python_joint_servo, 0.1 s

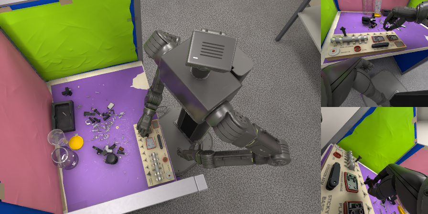R joints -39 22 -28 119 -25 -8 21, 269 -52 69, 45 24 -86, 71 49 51, 2, tips 13 29 104, 13 50 105, 6 37 57, -8 35 50, -18 34 46. L joints -48 41 -17 126 45 -42 19, 119 127 41, -48 -49 -73, -88 30 38, 81, tips 13 10 103, 18 -89 104, 3 -90 105, -11 -90 102, -24 -88 86. Torso joints 805. Base. Camera 457 249 1385, -25 -26 -93, -79 61 4
right.servo_j([-0.688, 0.379, -0.482, 2.081, -0.440, -0.146, 0.362])
right.gripper.move(0.002)
right.move_thumb(0.013, 0.029, 0.104)
right.move_index(0.013, 0.050, 0.105)
right.move_middle(0.006, 0.037, 0.057)
right.move_ring(-0.008, 0.035, 0.050)
right.move_little(-0.018, 0.034, 0.046)
left.servo_j([-0.841, 0.722, -0.300, 2.204, 0.787, -0.740, 0.335])
left.gripper.move(0.081)
left.move_thumb(0.013, 0.010, 0.103)
left.move_index(0.018, -0.089, 0.104)
left.move_middle(0.003, -0.090, 0.105)
left.move_ring(-0.011, -0.090, 0.102)
left.move_little(-0.024, -0.088, 0.086)
torso.move(0.805)
base.move(0.000, 0.000, 0.000)

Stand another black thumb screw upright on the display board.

right.servo_j([-0.280, 0.591, -0.814, 1.964, -0.116, -0.030, 0.603])
right.gripper.move(0.000)
right.move_thumb(0.013, 0.035, 0.103)
right.move_index(0.014, 0.044, 0.103)
right.move_middle(0.006, 0.037, 0.056)
right.move_ring(-0.008, 0.035, 0.049)
right.move_little(-0.017, 0.034, 0.045)
left.servo_j([-0.840, 0.722, -0.300, 2.203, 0.788, -0.740, 0.334])
